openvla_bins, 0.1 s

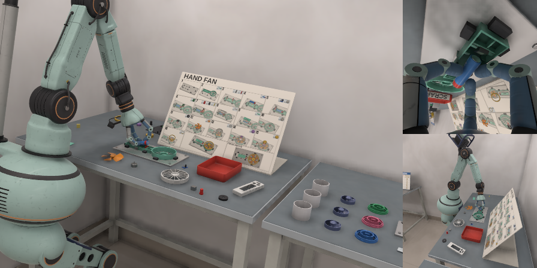R -245 38 1830, 34 91 25, 45 -39 80, 19, tips 0 -20 132, 13 9 132, -14 9 133. Base. Camera 646, 9 -95 -30

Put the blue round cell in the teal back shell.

127 128 129 128 128 128 29 128 128 128 128 128 128 128 128 128 128 128 128
